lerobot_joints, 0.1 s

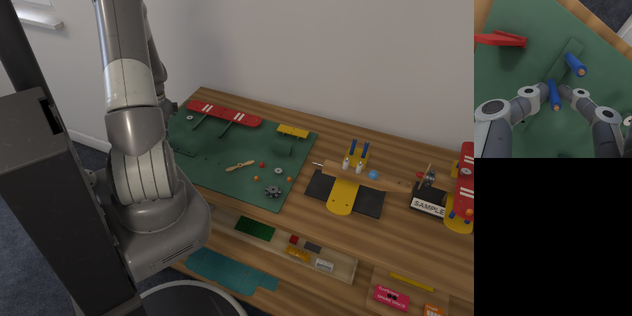R joints -70 43 -4 108 -2 29 -6, 276 495 816, 4 6 -100, 49 87 7, 9, tips 0 -18 176, 30 122 160, 0 15 179, -30 125 157. Torso joints 772. Base. Camera -50 -518 1636, 40 63 -67, 84 -55 -2
{"j1.pos": -69.6, "j2.pos": 42.9, "j3.pos": -3.8, "j4.pos": 107.7, "j5.pos": -2.4, "j6.pos": 29.4, "j7.pos": -5.6, "grip.pos": 6, "thumb_x.pos": 0.0, "thumb_y.pos": -17.5, "thumb_z.pos": 176.3, "index_x.pos": 30.3, "index_y.pos": 121.9, "index_z.pos": 159.5, "middle_x.pos": 0.0, "middle_y.pos": 15.0, "middle_z.pos": 178.8, "ring_x.pos": -30.3, "ring_y.pos": 124.6, "ring_z.pos": 157.1, "t1.pos": 772.5, "forward.pos": 0.0, "left.pos": 0.0, "turn_left.pos": 0.0}

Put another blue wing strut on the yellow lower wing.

{"j1.pos": -69.6, "j2.pos": 43.0, "j3.pos": -3.7, "j4.pos": 107.7, "j5.pos": -2.4, "j6.pos": 29.3, "j7.pos": -5.6, "grip.pos": 0, "thumb_x.pos": 0.0, "thumb_y.pos": -6.9, "thumb_z.pos": 171.3, "index_x.pos": 30.3, "index_y.pos": 115.2, "index_z.pos": 164.7, "middle_x.pos": 0.0, "middle_y.pos": -2.1, "middle_z.pos": 170.7, "ring_x.pos": -30.3, "ring_y.pos": 116.5, "ring_z.pos": 164.2, "t1.pos": 772.5, "forward.pos": 0.0, "left.pos": 0.0, "turn_left.pos": 0.0}
